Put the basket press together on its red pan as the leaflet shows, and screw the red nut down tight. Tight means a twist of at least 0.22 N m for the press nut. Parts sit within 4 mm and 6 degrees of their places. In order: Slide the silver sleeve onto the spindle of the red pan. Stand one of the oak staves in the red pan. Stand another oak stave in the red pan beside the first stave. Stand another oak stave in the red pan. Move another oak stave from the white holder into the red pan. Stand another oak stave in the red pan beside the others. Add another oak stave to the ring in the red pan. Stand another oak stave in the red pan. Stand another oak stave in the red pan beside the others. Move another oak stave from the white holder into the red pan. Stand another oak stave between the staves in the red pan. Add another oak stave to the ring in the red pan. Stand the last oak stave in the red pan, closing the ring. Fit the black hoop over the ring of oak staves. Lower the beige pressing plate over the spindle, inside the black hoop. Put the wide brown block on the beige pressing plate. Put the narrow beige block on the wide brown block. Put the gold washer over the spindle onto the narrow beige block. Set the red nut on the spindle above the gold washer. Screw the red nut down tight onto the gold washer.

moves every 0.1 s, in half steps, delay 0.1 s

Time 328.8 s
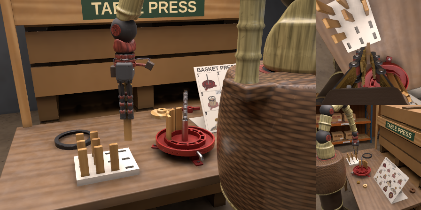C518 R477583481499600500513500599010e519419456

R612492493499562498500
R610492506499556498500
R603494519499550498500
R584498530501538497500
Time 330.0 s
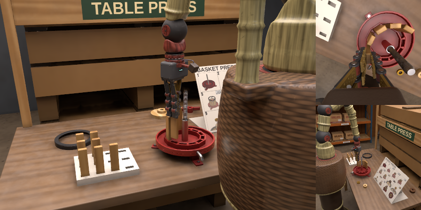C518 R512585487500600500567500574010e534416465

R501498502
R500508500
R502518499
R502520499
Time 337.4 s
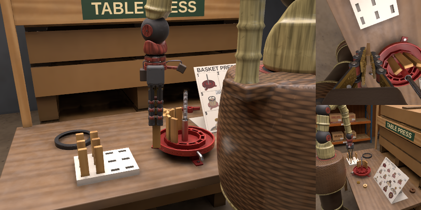C518 R501583468499600499504501600010e527413451

R596494558501526497500
R575498563501520497500
R553502560501514497500
R533510546502508499500
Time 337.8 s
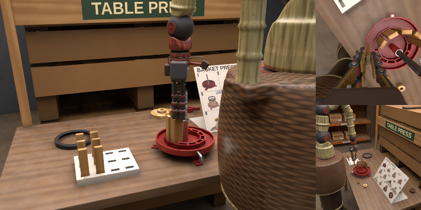C518 R517583480499600499519501598010e537413461

R519514528502504499500
R511510512
hold
hold
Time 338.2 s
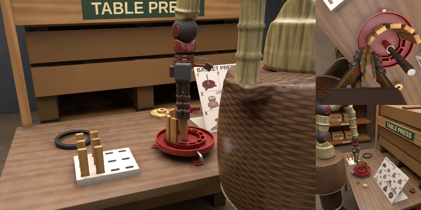C518 R519585484500600500521501598010e538415464

hold
R500508500
R498516501
R500518500
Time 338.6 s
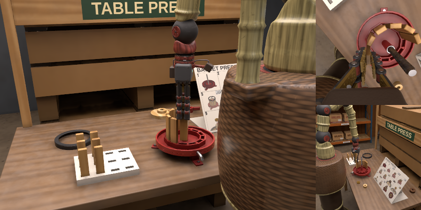C518 R519587484500600500521500598010e537416465

R502516499
R503516498
R503516498
R503514498
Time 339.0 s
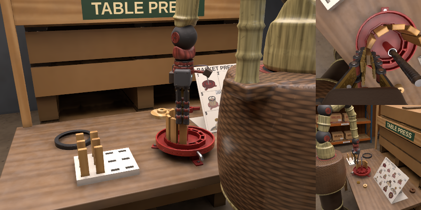C518 R519591484500600500521500598010e535420467

R502510499
hold
R502498499
hold
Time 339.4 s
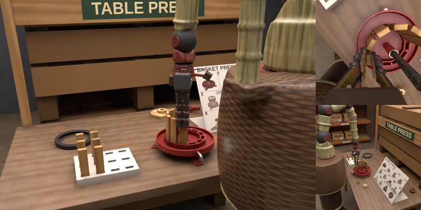C518 R519593484500600500521500598010e534421468

hold
R502498499500500500520
R503496501
hold
R503496498
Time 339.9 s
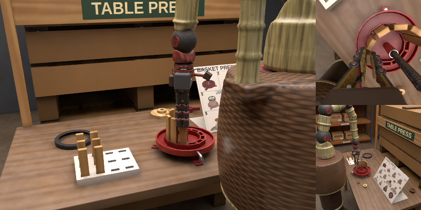C518 R519593484500600499521500598010e534421468

hold
hold
hold
hold
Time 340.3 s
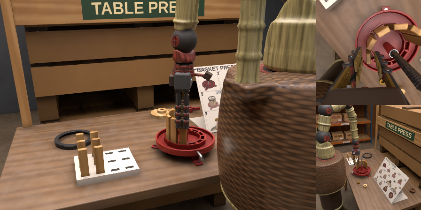C518 R519593484500600500521500598030e534421468

hold
hold
R502474499
R496448498
R473428493501494502500
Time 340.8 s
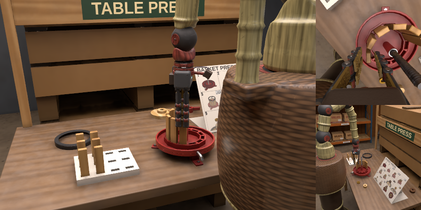C518 R518588484500600500521500598030e536417466

R450428485500488500500
R422450480500484500500
R405482476499482498500
R398504476497478499500
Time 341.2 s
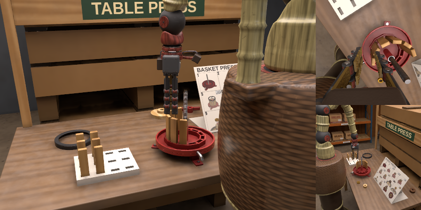C518 R504578480500600500511500599030e532411457

R396512477498476501500
R398514476499474503500
R401514472499474503500
R401514472499474503500
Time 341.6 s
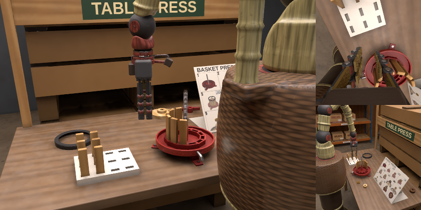C518 R481582476500600500493500600030e520417453

R399514473501474502500
R397514474500476500500
R398514476498478501500
R408518477499482503500
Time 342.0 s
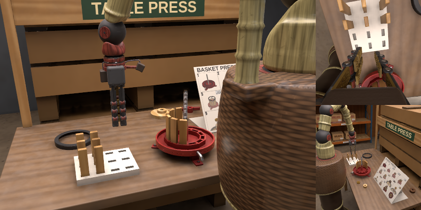C518 R460585470501600500476500597030e507425449

R419518480499486503500
R442520483499490503500
R464518490
R490512494
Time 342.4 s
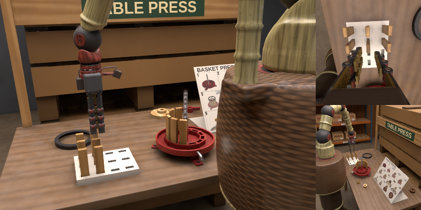C518 R446590467501600500468500595030e500432447

R499500498
hold
hold
R503512498
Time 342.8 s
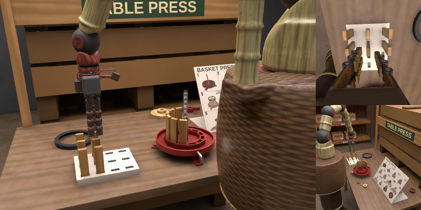C518 R446591467500600500468500595030e500433447

R502528499
R503540498
R503538501500502500470
R504532500
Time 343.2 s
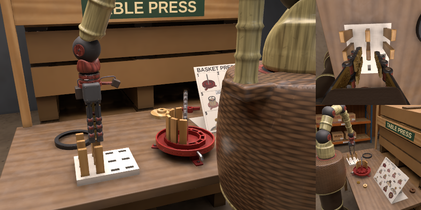C518 R446599467501600500469501595030e497439448

R504522500501500502500
R505510497
hold
hold
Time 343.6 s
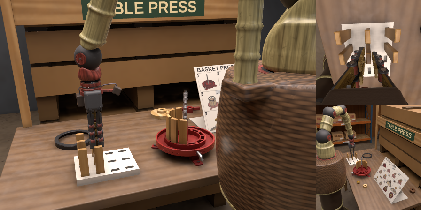C518 R446602467500600500469500595011e496441449

hold
hold
hold
R504472500
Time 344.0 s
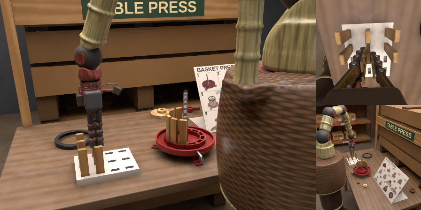C518 R446602467500600500469500595010e496441449

R507444500
R521418504
R541410507
R562414511
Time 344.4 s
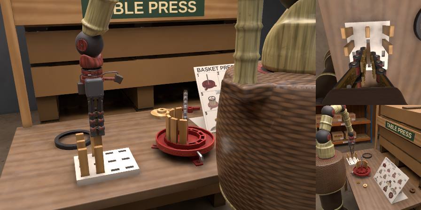C518 R450588468499600500469499595010e503429447

R580428514
R592444519
R598452517
R601456518
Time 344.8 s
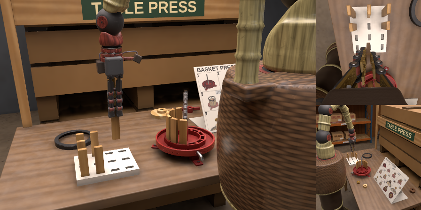C518 R468575472499600500469500595010e517415448

R602456520
R602458520
R601458518
R601458518
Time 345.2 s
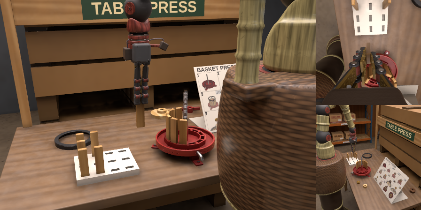C518 R488566476499600500469500595010e532405448

R602458520
R602458520
R602458520
R602466520
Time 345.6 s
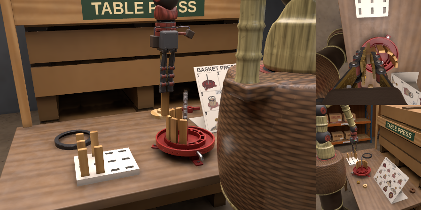C518 R509558480499600500469500595010e548397446

R602482520
R586522517
R565562513
R536590507
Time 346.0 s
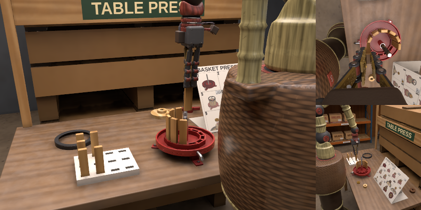C518 R526562484499600499469500595010e554397451

R513598502
R503586498
R504568495
R507550496
